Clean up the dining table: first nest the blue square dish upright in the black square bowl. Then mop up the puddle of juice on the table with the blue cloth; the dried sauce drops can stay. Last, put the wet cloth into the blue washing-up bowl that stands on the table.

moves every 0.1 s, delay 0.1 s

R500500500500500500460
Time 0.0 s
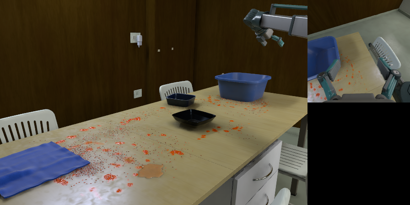C515 R667514610571559537547500412096e634484565

R494503501500499501460
R485509502499498502460
R470517505499496504460
R456525507498494505461
R446530508498492506500
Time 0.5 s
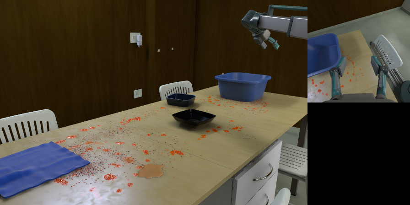C515 R661517611569561539549500413060e631485565

R440533509498491507500
R437534509498491508500
R437535510498491508500
R436535509498491508500
R437536509498491508500
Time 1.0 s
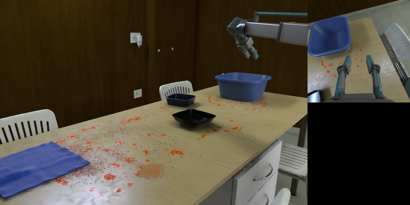C515 R637531614558569545559503419042e616493566

R436536509498490509500
R437535509497490509500
R437535509497490508500
R437535509497491508500
R436535509498491508500
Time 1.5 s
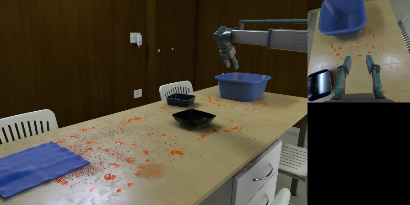C515 R611545618543576549569507428042e600502568

R436535509498491508500
R436535509498491508500
R437534510498491508500
R437535509498491509500
R437535510498490509500
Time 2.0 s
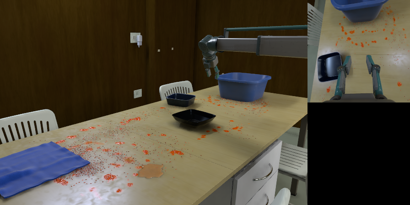C515 R585559622529581551576513436042e584512571

R441538512498490509500
R446543515497490508500
R458548520497491508500
R471550523498492507500
R484545523499493506500
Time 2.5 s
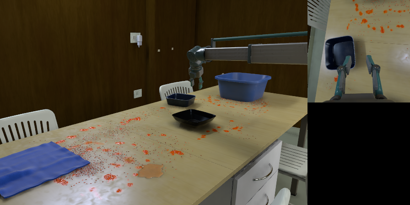C515 R563576628513585551582520446042e570524577

R493536519499495505500
R498524513
R500513507
R500505503500499501500
hold
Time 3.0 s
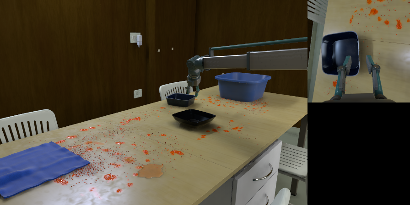C515 R561588634505586550583524450042e571536584

hold
R500501500
R500507504
R501514508
R501520512
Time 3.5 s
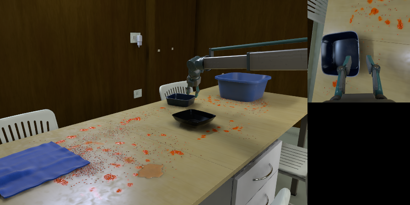C515 R561590634505586550584524451042e571537584

R502523513
R502521511
R502516509
R501510506
hold
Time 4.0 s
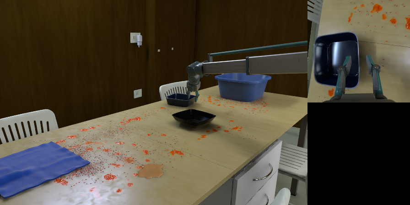C515 R561597639505586550584524451042e571544589

hold
R500500500500501500460
R500500500500501500460
R500500500500500500460
hold
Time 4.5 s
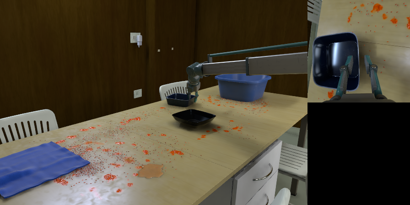C515 R561598639505586550583524450026e571545590

hold
hold
hold
hold
hold
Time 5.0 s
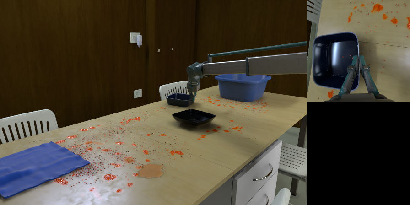C515 R561598639505586550583524450003e571545590

hold
R500489500
R500476500500501500500
R500459498
R500448494500502500500
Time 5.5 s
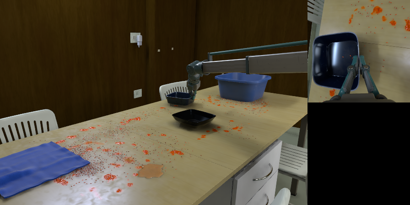C515 R561594639505587550583524450003e571543590

R500448480500503500500
R500456464500504500500
R501471446500504500500
R501485435501505500500
R501495430500505500500
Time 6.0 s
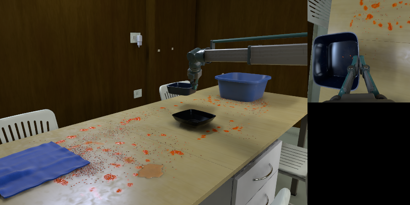C515 R562577627507587550581524446003e571526581

R502499428500506500500
R501500427500506500500
R502500427500506500500
R501500427500506500500
R502500427500505500500
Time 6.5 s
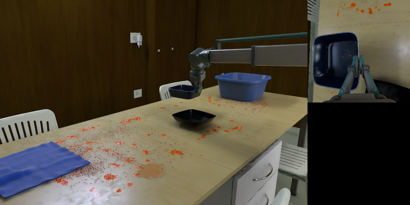C515 R562576598512586549576524440003e571525553

R501500427500505500500
R502500427500505500500
R501500427500506500500
R501500427499506500500
R501500427500506500500
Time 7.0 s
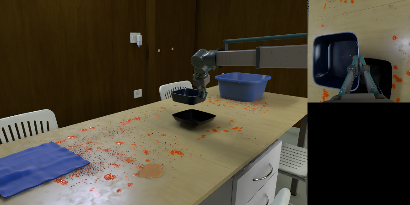C515 R563576568515586548572524435003e571525525

R502501428500506500500
R502509434500505500500
R502518444500504500500
R501525462499503500500
R500525478
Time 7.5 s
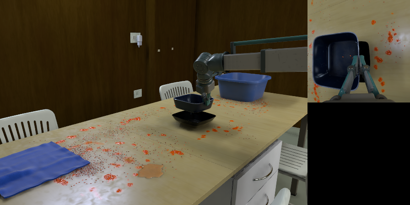C515 R564580541519586547567524430003e572527500

R500518491
hold
hold
hold
hold
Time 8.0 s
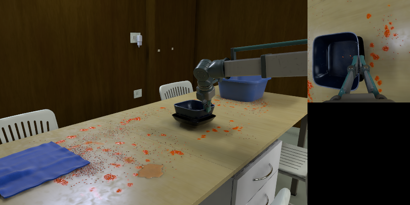C515 R564585538520586546566523429002e572532495

R500506500
R500512500
R500516500
R500516500
R500513500
